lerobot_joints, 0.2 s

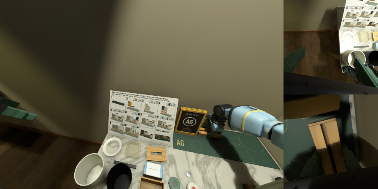R joints 94 37 -105 50 95 -64 -71, 592 -392 16, 0 -1 -100, 100 -8 0, 47. L joints 145 98 -92 130 -78 94 -166, 343 421 393, 39 -15 -91, -35 -94 1, 110. Torso joints 461. Base. Camera 165 10 632, 78 9 -62, 12 -99 0
{"right_j1.pos": 94.3, "right_j2.pos": 36.8, "right_j3.pos": -104.8, "right_j4.pos": 50.4, "right_j5.pos": 95.2, "right_j6.pos": -63.7, "right_j7.pos": -71.0, "right_grip.pos": 43, "left_j1.pos": 144.9, "left_j2.pos": 98.5, "left_j3.pos": -91.9, "left_j4.pos": 129.7, "left_j5.pos": -77.8, "left_j6.pos": 94.0, "left_j7.pos": -165.9, "left_grip.pos": 100, "t1.pos": 460.5, "forward.pos": 0.0, "left.pos": 0.0, "turn_left.pos": 0.0}

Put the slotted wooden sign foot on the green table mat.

{"right_j1.pos": 93.7, "right_j2.pos": 36.4, "right_j3.pos": -104.6, "right_j4.pos": 49.6, "right_j5.pos": 95.2, "right_j6.pos": -63.3, "right_j7.pos": -71.3, "right_grip.pos": 34, "left_j1.pos": 144.9, "left_j2.pos": 98.5, "left_j3.pos": -91.9, "left_j4.pos": 129.7, "left_j5.pos": -77.8, "left_j6.pos": 94.0, "left_j7.pos": -166.0, "left_grip.pos": 100, "t1.pos": 460.6, "forward.pos": 0.0, "left.pos": 0.0, "turn_left.pos": 0.0}
